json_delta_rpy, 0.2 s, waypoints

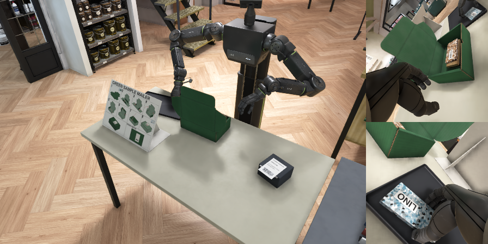R 434 -278 20, 0 0 -100, 94 33 0, 56, tips 13 5 104, 18 74 105, 3 74 105, -11 76 102, -22 71 93. L 447 224 163, 25 -1 -97, -66 73 -18, 35, tips 12 -15 104, 18 -63 105, 3 -63 105, -11 -64 102, -23 -66 92. Base. Camera 1535 723 1023, -59 -52 -62, -63 77 -5

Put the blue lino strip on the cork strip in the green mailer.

{"right": {"position": {"x": 0.5, "y": 0.3, "z": -4.2}, "rotation": {"roll": 0.0, "pitch": -0.1, "yaw": 0.0}, "grip": 0.60, "thumb": {"thumb_x": 0.0, "thumb_y": 4.9, "thumb_z": 0.0}, "index": {"index_x": 0.0, "index_y": -3.8, "index_z": 0.0}, "middle": {"middle_x": 0.0, "middle_y": -4.9, "middle_z": 0.0}, "ring": {"ring_x": 0.0, "ring_y": -4.9, "ring_z": 0.0}, "little": {"little_x": -0.5, "little_y": -0.2, "little_z": -1.0}}, "left": {"position": {"x": 0.1, "y": -0.1, "z": -0.1}, "thumb": {"thumb_x": 0.2, "thumb_y": 0.0, "thumb_z": 0.8}, "index": {"index_x": 0.3, "index_y": -0.5, "index_z": 0.2}, "middle": {"middle_x": 0.0, "middle_y": -0.1, "middle_z": 0.0}, "ring": {"ring_x": 0.0, "ring_y": -0.1, "ring_z": 0.0}, "little": {"little_x": -0.1, "little_y": -0.1, "little_z": 0.0}}, "base": {"forward": 0.1, "left": 0.1, "turn_left": 0.0}}
